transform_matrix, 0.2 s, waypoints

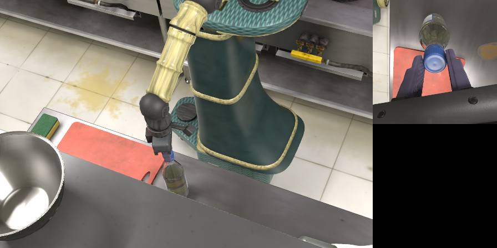R 18 -609 243, 2 -1 -100, 42 -91 1, 31. Camera 647 -1364 1727, -34 47 -81, 89 43 -13
matrix: 0.908 0.419 0.016 0.018 0.419 -0.908 -0.008 -0.609 0.012 0.014 -1.000 0.243; gripper: 0.031

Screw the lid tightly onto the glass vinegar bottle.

matrix: 0.908 0.419 0.000 0.018 0.419 -0.908 -0.015 -0.608 -0.006 0.013 -1.000 0.242; gripper: 0.000
